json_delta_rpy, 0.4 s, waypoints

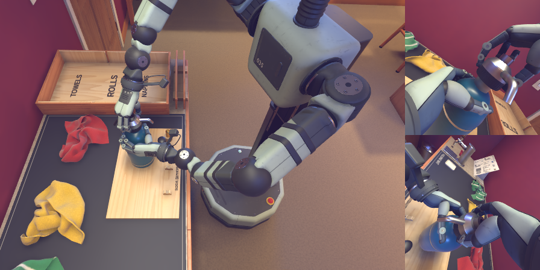R 550 -70 1045, 0 1 -100, 77 64 1, 46, tips 14 9 105, 20 68 105, 6 68 105, -8 37 47. L 554 -73 989, 13 -99 -6, -99 -13 5, 68, tips 16 2 105, 19 -74 106, 5 -84 106, -9 -88 102. Base. Camera 582 439 1701, -28 -48 -83, -91 42 6

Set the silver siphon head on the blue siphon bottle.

{"right": {"position": {"x": 0.7, "y": -0.6, "z": -11.3}, "rotation": {"roll": -0.1, "pitch": 0.0, "yaw": 0.0}, "grip": 0.39, "thumb": {"thumb_x": 1.5, "thumb_y": 25.0, "thumb_z": -4.8}, "index": {"index_x": -1.4, "index_y": -12.1, "index_z": -1.8}, "middle": {"middle_x": -0.4, "middle_y": -12.2, "middle_z": -2.9}, "ring": {"ring_x": 0.0, "ring_y": 0.1, "ring_z": 0.0}}, "left": {"position": {"x": -1.5, "y": 0.8, "z": -7.8}, "rotation": {"roll": 0.6, "pitch": 0.0, "yaw": -0.1}, "grip": 0.67, "thumb": {"thumb_x": -12.9, "thumb_y": -17.2, "thumb_z": 0.0}, "index": {"index_x": -1.7, "index_y": 4.7, "index_z": 0.1}, "middle": {"middle_x": 0.1, "middle_y": 11.4, "middle_z": 0.3}, "ring": {"ring_x": 0.3, "ring_y": 7.0, "ring_z": 1.6}}, "base": {"forward": -0.1, "left": 0.0, "turn_left": 0.0}}
